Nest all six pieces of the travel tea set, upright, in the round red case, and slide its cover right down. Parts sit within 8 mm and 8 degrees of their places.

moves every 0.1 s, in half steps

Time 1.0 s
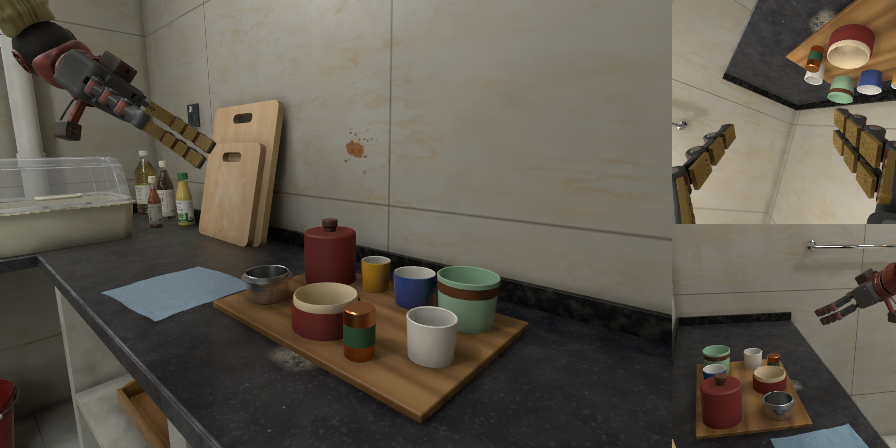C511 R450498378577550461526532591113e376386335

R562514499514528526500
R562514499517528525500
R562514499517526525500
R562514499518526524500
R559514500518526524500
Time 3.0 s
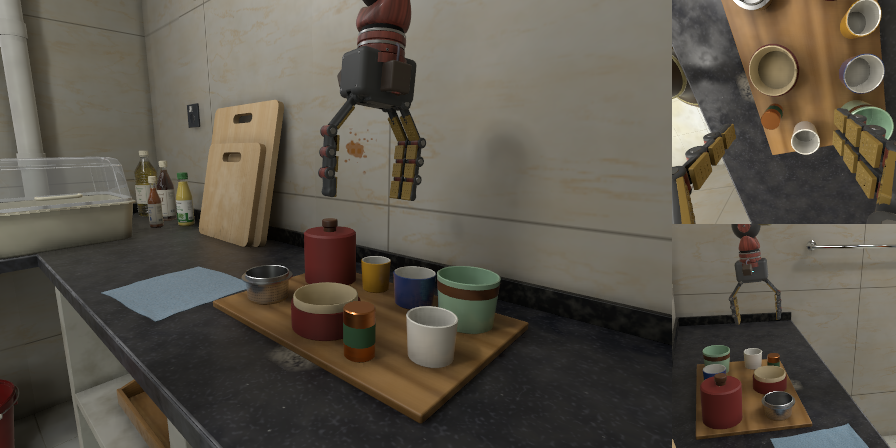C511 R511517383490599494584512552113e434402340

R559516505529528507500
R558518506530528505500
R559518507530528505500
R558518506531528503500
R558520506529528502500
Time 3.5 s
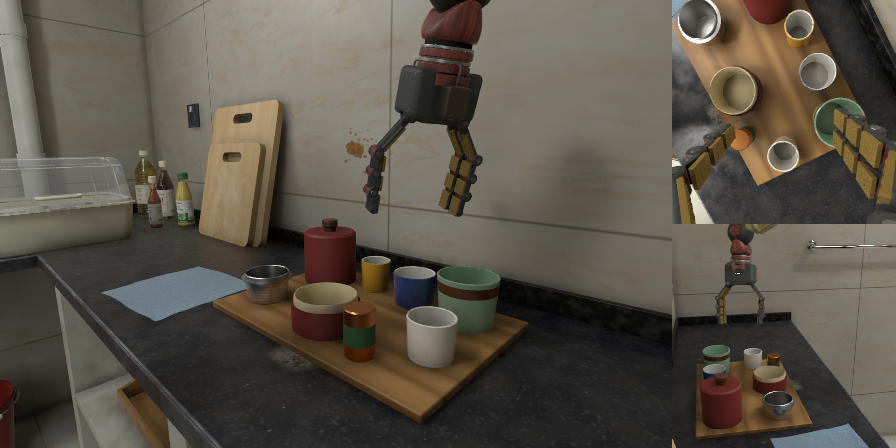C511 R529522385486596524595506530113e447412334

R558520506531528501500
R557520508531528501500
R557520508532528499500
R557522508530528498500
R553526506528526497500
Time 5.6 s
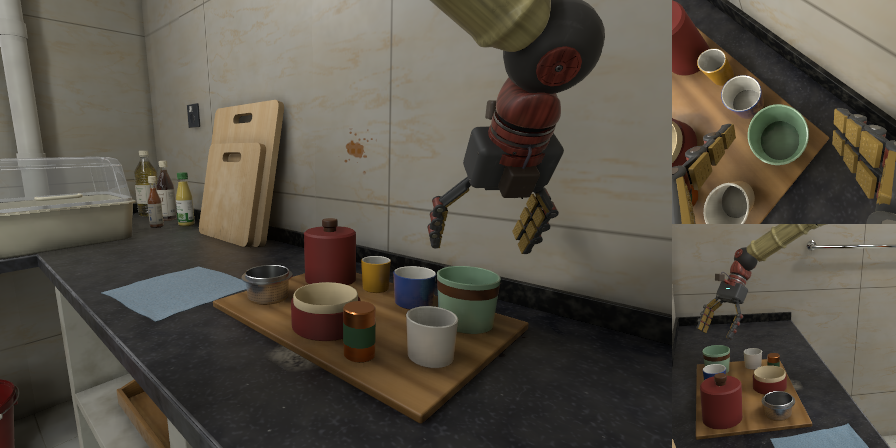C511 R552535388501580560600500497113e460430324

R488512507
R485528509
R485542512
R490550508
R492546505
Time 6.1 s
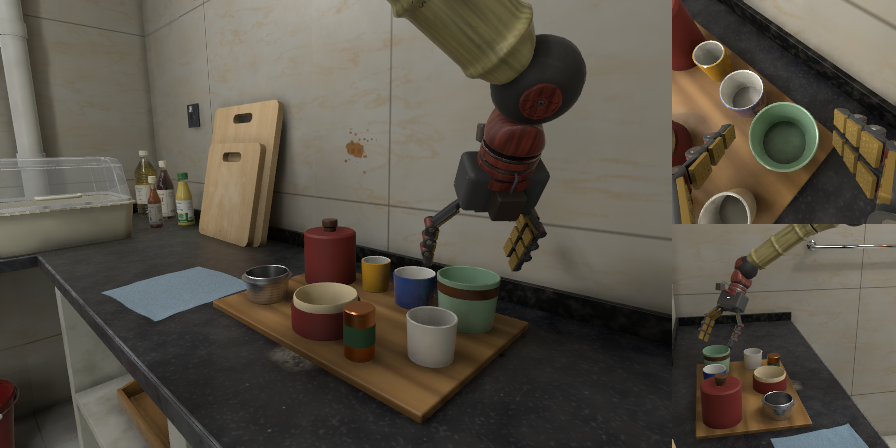C511 R550543390501580559600500498113e460434326

R496532500
R496518500
R498504499
hold
hold
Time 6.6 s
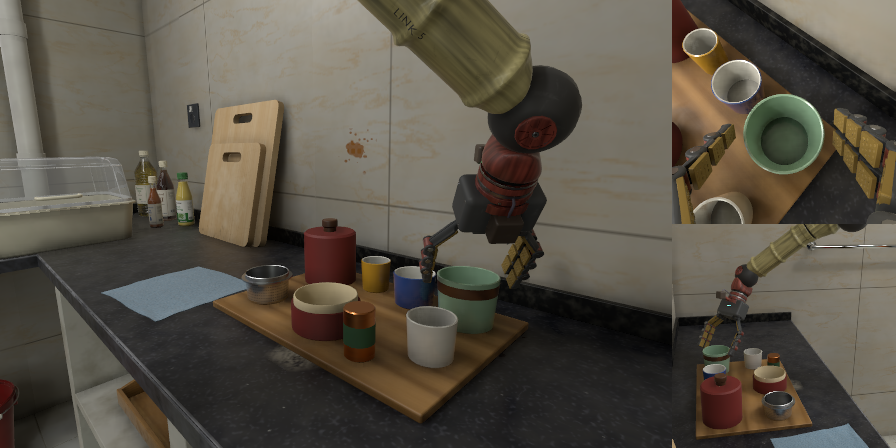C511 R550549390501580560600500497113e461437326

R497496501500500500471
hold
hold
hold
hold
hold
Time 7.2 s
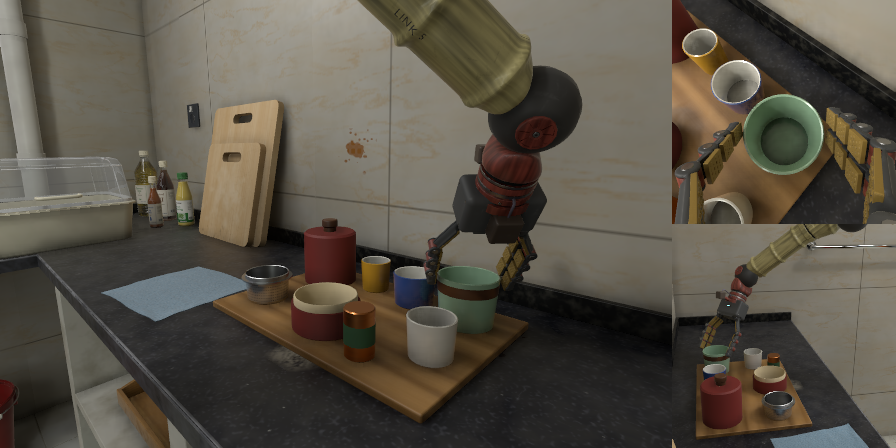C511 R550549390501580560600500498094e461437326

Re499518502
hold
R496494500
R496482500500502500494
R494464498500504500500
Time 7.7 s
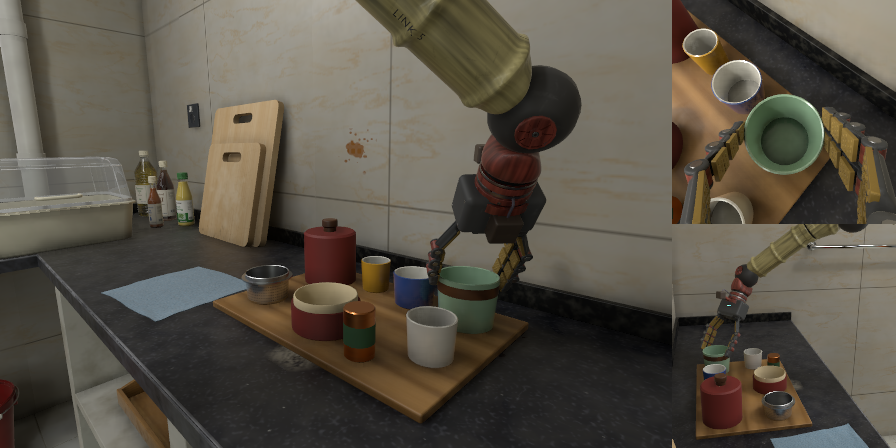C511 R550549390501580560600500497089e461437326

R487430494500508500500
R470408488500514500500
R445406479500518500500
R418420471500520500500
R397448475500520500500
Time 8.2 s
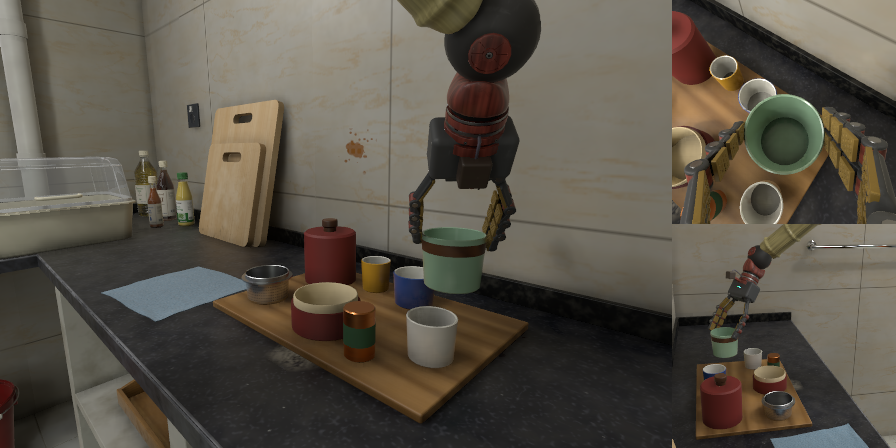C511 R540530386510580559599500484089e448416323

R389470484499520502500
R383494501499518502500
R385504519501518503500
R391514532501518503500
R404516538499518502500
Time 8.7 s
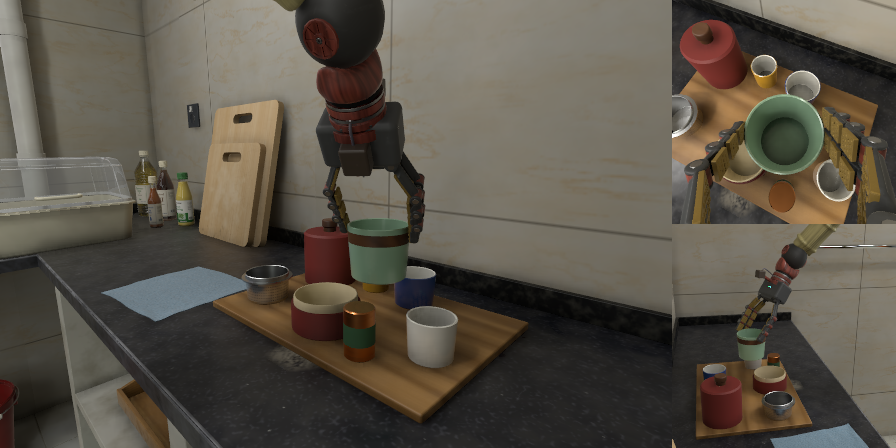C511 R513528387520580556594500467089e425401323

R429514533
R454508523502504501500
R479502510
R492500502502500501500
hold
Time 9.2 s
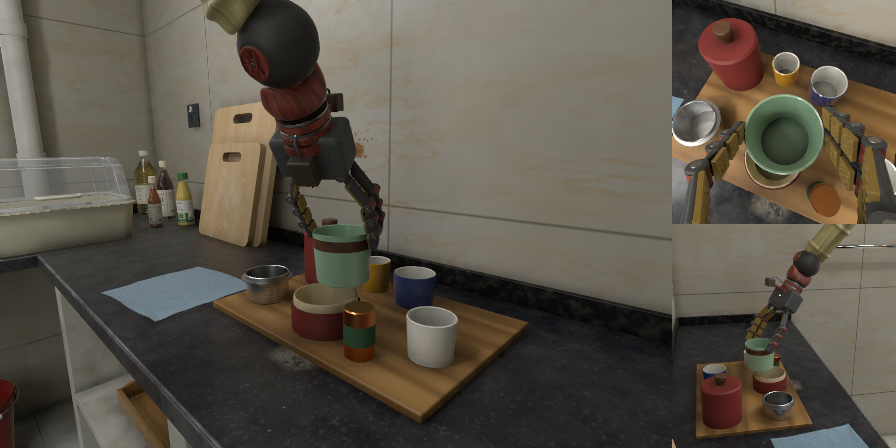C511 R503531392523580555592500462089e419400325

hold
R498494499
hold
hold
R498494499
hold
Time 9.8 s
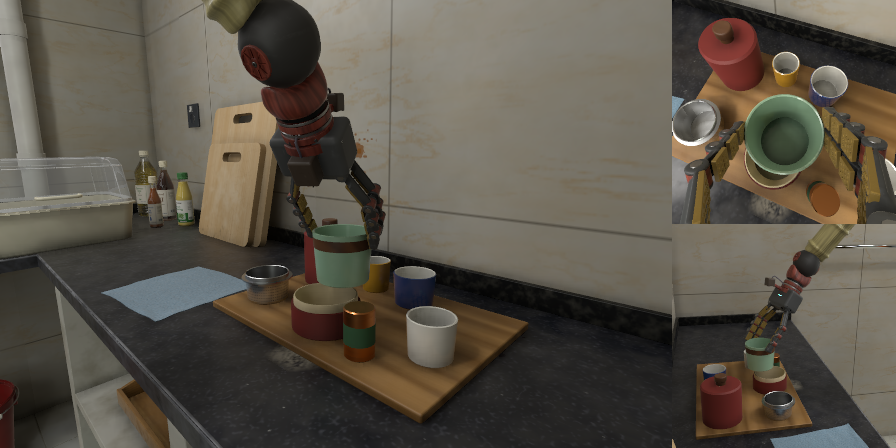C511 R503531392522580555592500462089e419400325

hold
hold
R487496494
R474500488
R463512483
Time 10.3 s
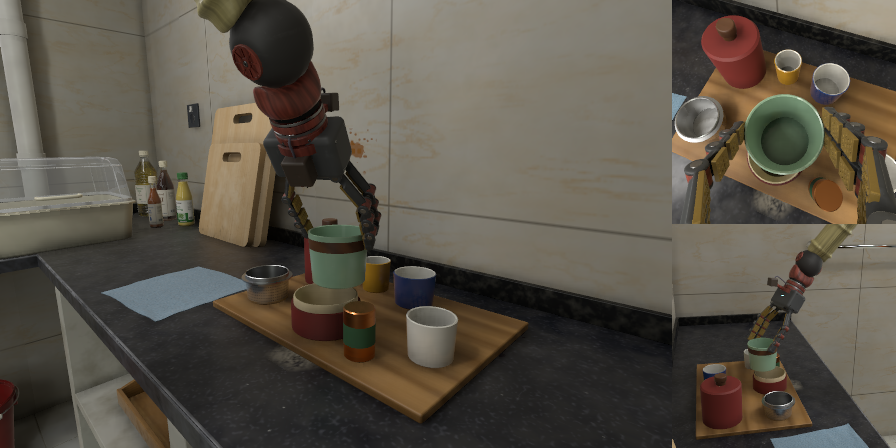C511 R500532391523580555592500462089e417400324

R460526481
R473540487
R489546495
R498548499
R500542500
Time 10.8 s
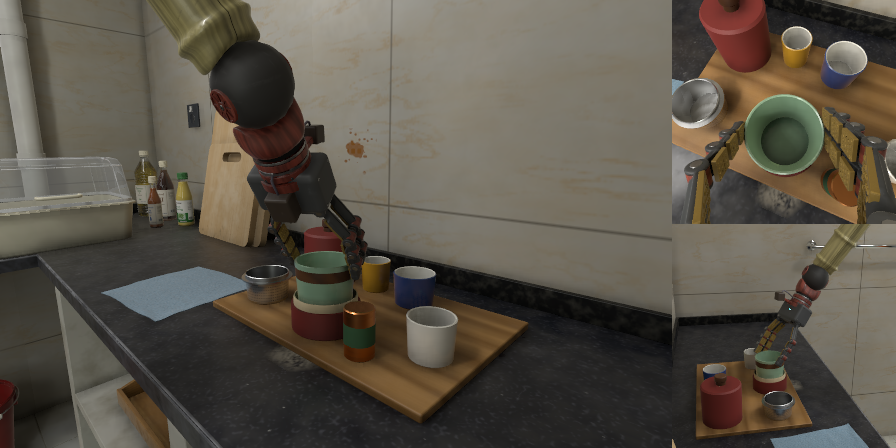C511 R496542389522580555592500462089e417406324

R498530499
R497518498
hold
hold
hold
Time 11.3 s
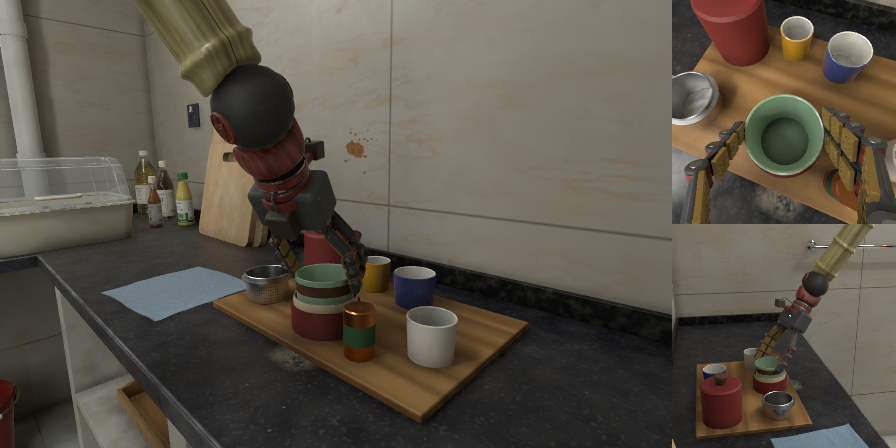C511 R496547389523580555592500462089e419410324

R498498499500500500513
hold
hold
hold
hold
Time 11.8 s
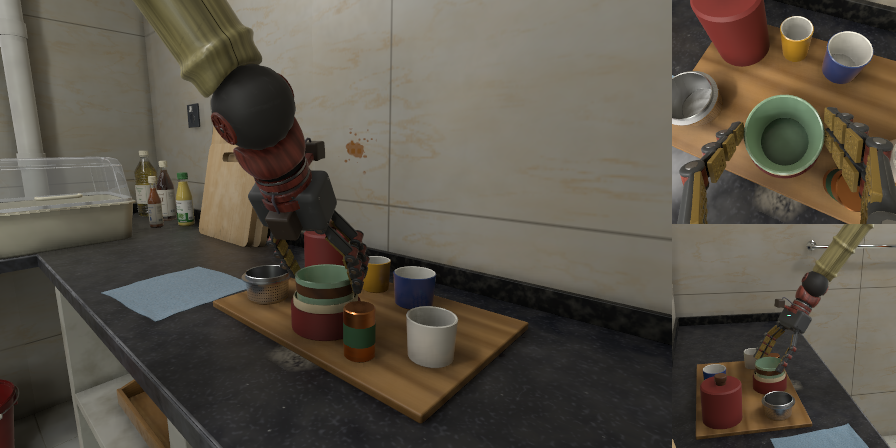C511 R496547389523580555592500462098e419410324

hold
hold
hold
R497488501
R498476499
R491458506494500501500
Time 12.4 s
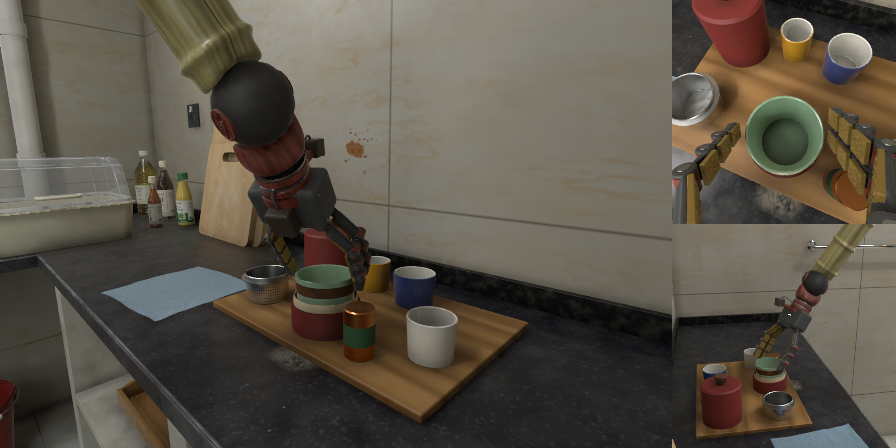C511 R496545389523580555592500462103e418408324

R478446519488498504500
R462448540477496509500
R450464556469494511500
R441480569465492513500
R435492572464492515500
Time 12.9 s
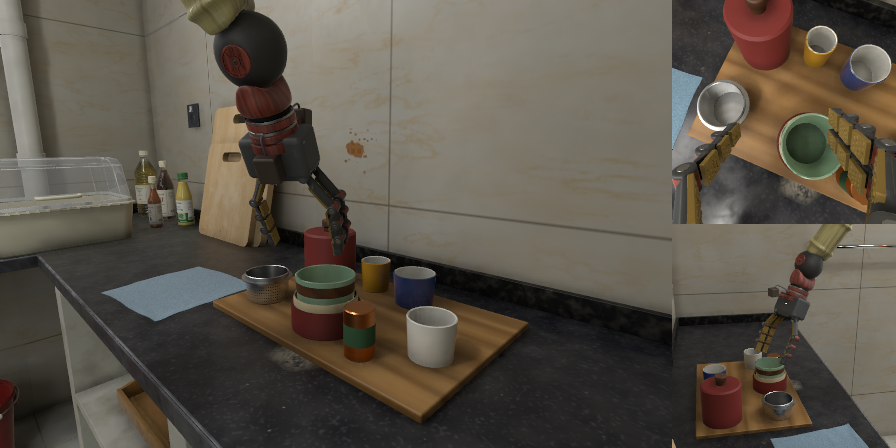C511 R487536399515591539594499465102e420392336

R433502571461492516500
R433512571463492514500
R439522565462494511500
R448538555465494511500
R462546540470494509500
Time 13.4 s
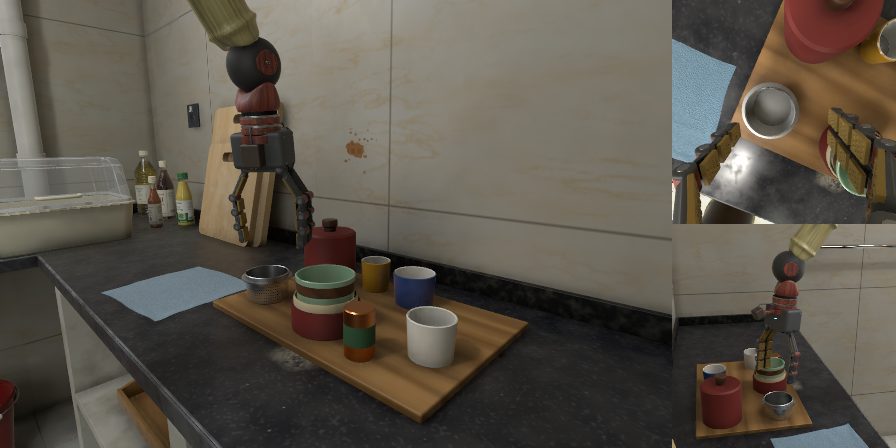C511 R472540416503600508596499471103e421393358

R480544520481496507500
R491528506
R498512496
hold
R499496497
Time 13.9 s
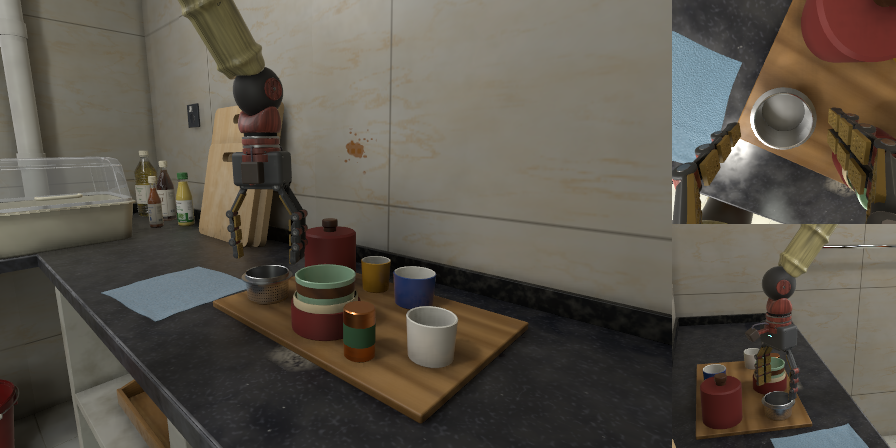C511 R469547419500600500596500472103e422399365

hold
hold
hold
R502498497
hold
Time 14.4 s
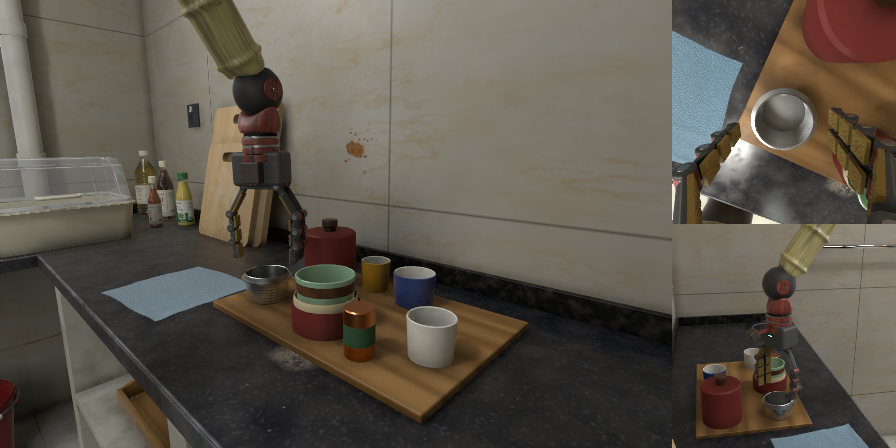C511 R469547419500600500596500472103e422399365

R500498496
hold
hold
hold
R499508494
R500520493
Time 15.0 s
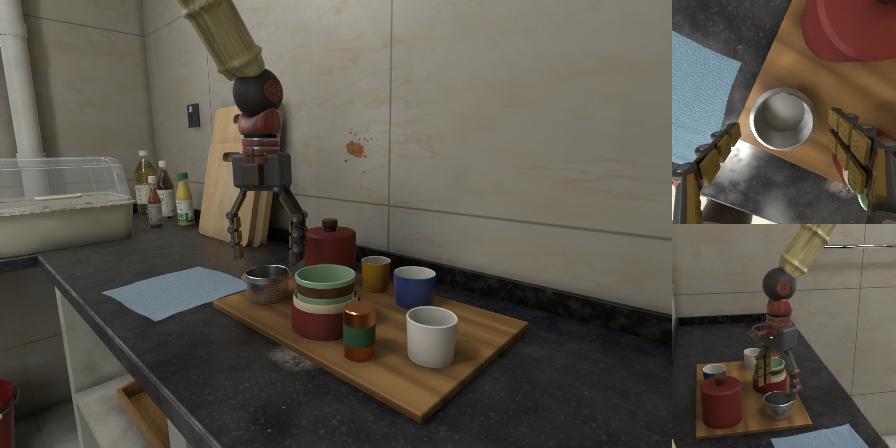C511 R469549418500600500596500472102e422400365

R498526492
R499520497
R498512499
hold
hold
hold
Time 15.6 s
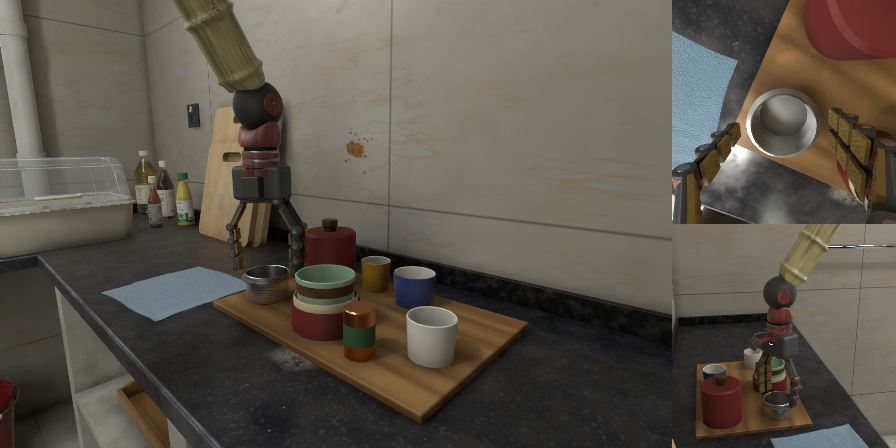C511 R469553418500600500596500472103e424402367

R500496496500500500471
hold
hold
hold
hold
hold
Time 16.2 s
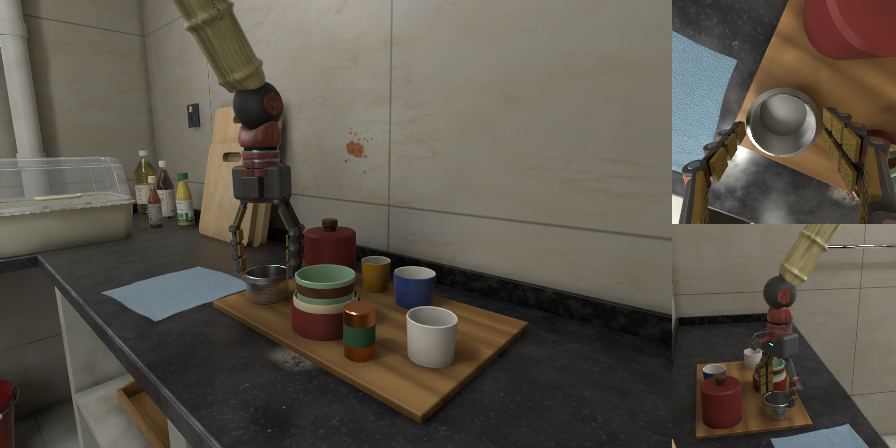C511 R469553418500600500596500472088e424402367

hold
hold
hold
hold
R499490497500500500495
R499478497
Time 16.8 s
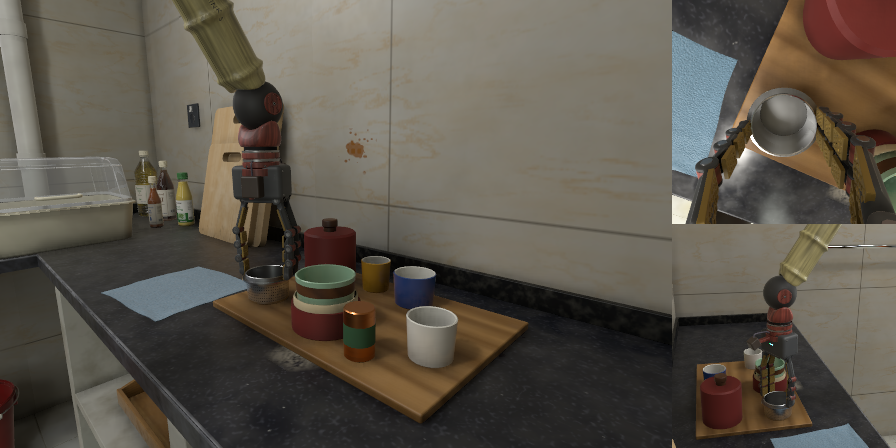C511 R469553418500600500596500472077e424402367

R503456495500496500500
R509430487500492500500
R521412475500488500500
R531408458500484500500
R544418443499484502500
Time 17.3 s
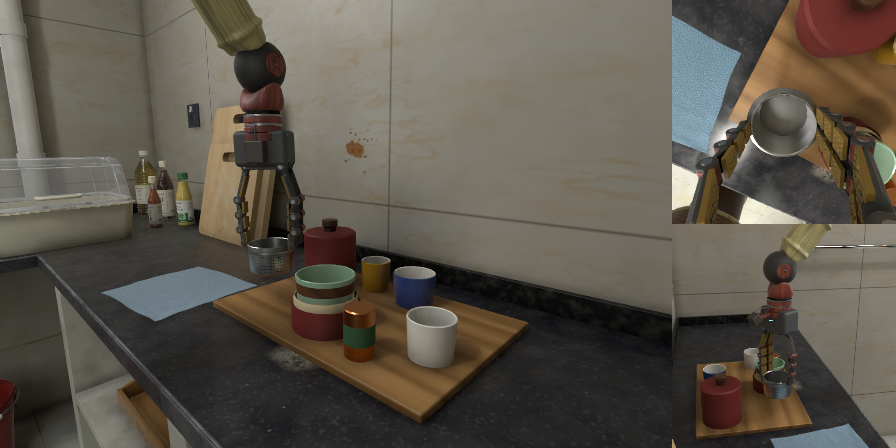C511 R472537414501600500598500480077e421392359

R555428433499484502500
R561442423499484502500
R565458418498484499500
R565476418498484499500
R559496424498486499500
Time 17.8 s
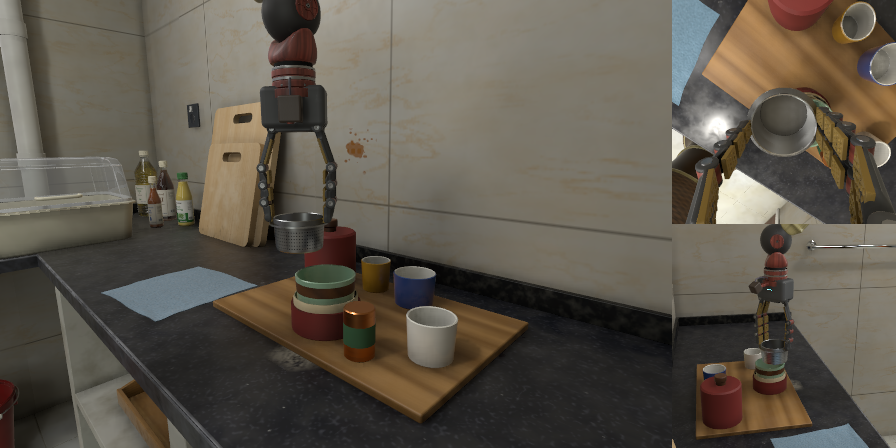C511 R487524396500600500600500494077e424386346

R547512442498490499500
R527522465498494499500
R509520487
R499510497
hold
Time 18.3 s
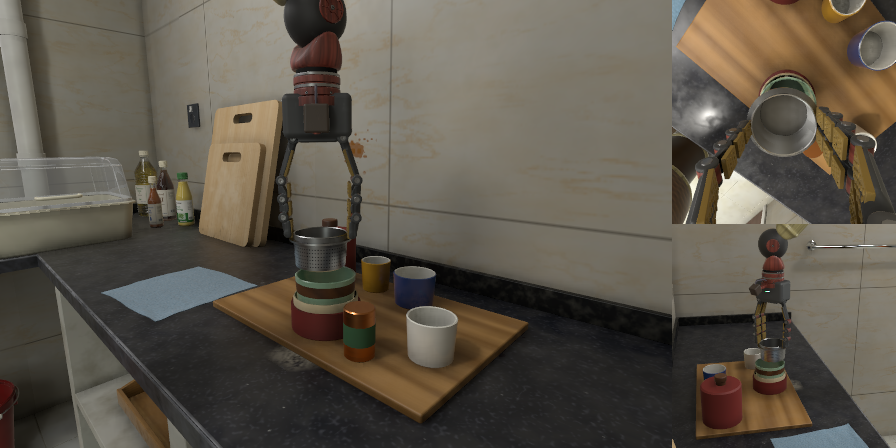C511 R494529388500600500600500499077e429388344

hold
hold
hold
R497496501
hold
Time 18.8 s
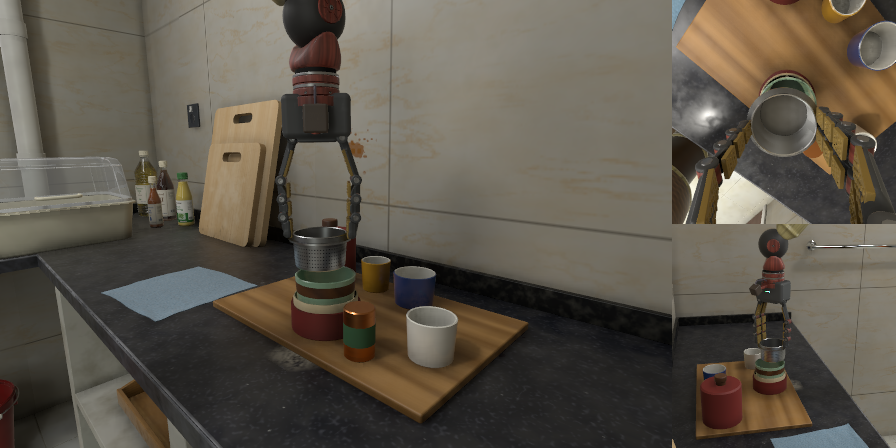C511 R494528388500600500600500499077e429388344

hold
hold
R504506505
R509516508
R510532506
R503542502
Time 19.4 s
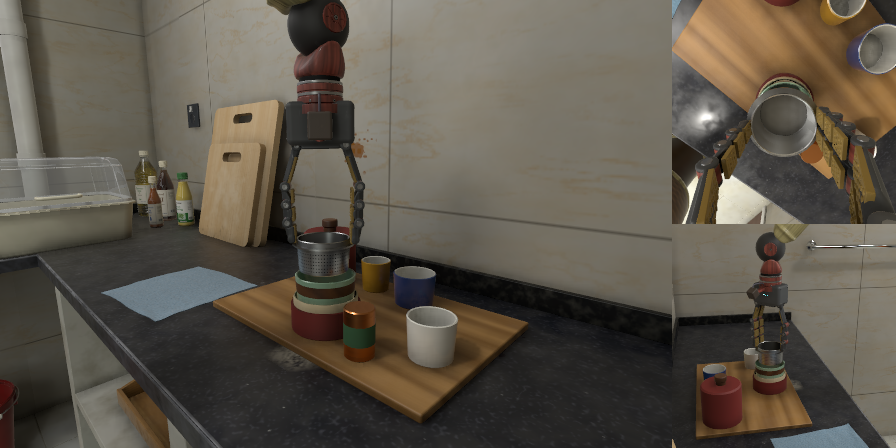C511 R496532389500600499600500499077e431391345

R498546499
R497540498
R498528499
R498518499
R498508499
